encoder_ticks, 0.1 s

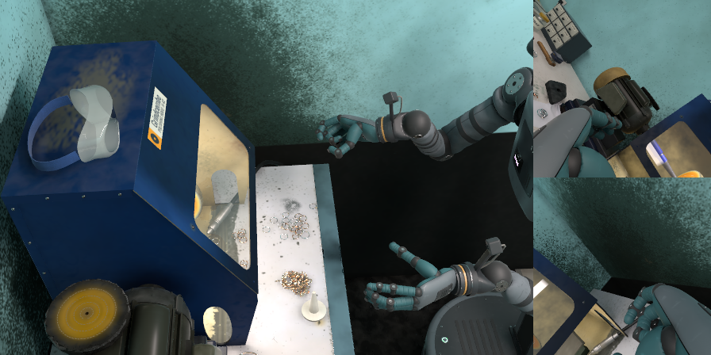R joints 33 15 -27 125 -16 -93 115, 542 -128 227, 84 41 -36, 42 -91 -8, 22, tips 16 21 107, 17 72 108, 6 43 74, -10 40 66, -22 39 60. L joints -11 14 12 141 2 -37 105, 454 236 238, 86 -51 8, -51 -86 -4, 96, tips 15 12 123, 21 -106 124, 4 -106 125, -13 -107 122, -28 -104 102. Torso joints 631. Camera 653 993 1279, 1 -70 -71, -100 3 -5
2424,2214,1744,3474,1866,995,3357,22,16,21,107,17,72,108,6,43,74,-10,40,66,-22,39,60,1918,2210,2186,3655,2075,1632,3246,96,15,12,123,21,-106,124,4,-106,125,-13,-107,122,-28,-104,102,631

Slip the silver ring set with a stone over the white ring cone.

2438,2200,1725,3437,1871,934,3315,17,16,23,107,17,71,108,7,43,74,-10,40,65,-22,40,60,1918,2210,2186,3655,2075,1632,3246,96,15,12,123,21,-106,124,4,-106,125,-13,-107,122,-28,-104,102,631
